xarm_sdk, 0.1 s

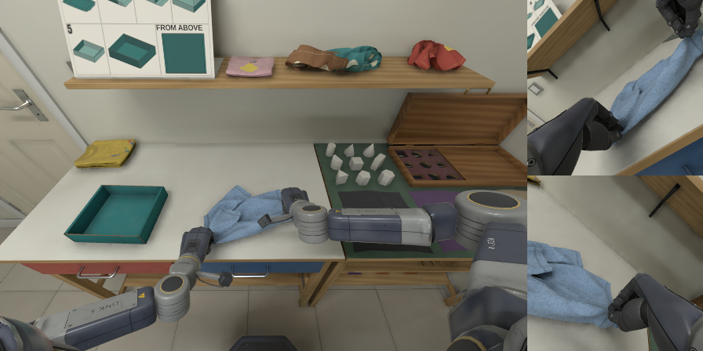R 507 -73 878, 24 3 -97, 97 11 24, 0, tips 12 38 124, 18 48 125, 3 48 126, -13 47 122, -27 49 109. L 420 172 824, 42 0 -91, -91 0 -42, 0, tips 14 -45 124, 22 -54 126, 3 -51 126, -12 -47 122, -28 -49 109. Base. Head 0 46. Camera 114 0 1445, 70 0 -72, 0 -100 0
right.set_servo_cartesian([506.9, -73.0, 878.3, 166.1, -0.2, 96.3])
right.set_gripper_position(0)
right.move_thumb(12.1, 38.0, 124.4)
right.move_index(17.5, 47.8, 124.5)
right.move_middle(3.0, 48.3, 125.6)
right.move_ring(-12.7, 46.7, 122.0)
right.move_little(-27.3, 49.3, 109.4)
left.set_servo_cartesian([420.2, 172.1, 823.9, -155.2, -0.2, -89.9])
left.set_gripper_position(0)
left.move_thumb(13.6, -44.8, 124.1)
left.move_index(22.1, -53.5, 126.3)
left.move_middle(2.7, -50.7, 126.3)
left.move_ring(-12.4, -47.0, 121.8)
left.move_little(-27.5, -49.2, 109.4)
base.move(0.0, 0.0, 0.0)
head.move(-0.1, 45.8)

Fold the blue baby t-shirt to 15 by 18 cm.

right.set_servo_cartesian([506.9, -73.0, 878.4, 166.1, -0.2, 96.3])
right.move_thumb(17.3, 60.4, 115.8)
right.move_index(19.2, 35.7, 119.6)
right.move_middle(4.3, 41.6, 122.2)
right.move_little(-27.4, 49.2, 109.4)
left.set_servo_cartesian([420.3, 172.2, 823.9, -155.2, -0.1, -89.9])
left.move_thumb(17.6, -64.8, 113.1)
left.move_index(20.1, -41.5, 120.3)
left.move_middle(4.7, -46.7, 122.3)
left.move_ring(-13.4, -54.0, 121.7)
left.move_little(-28.5, -54.2, 109.4)
base.move(0.0, 0.1, 0.0)
head.move(0.0, 45.7)
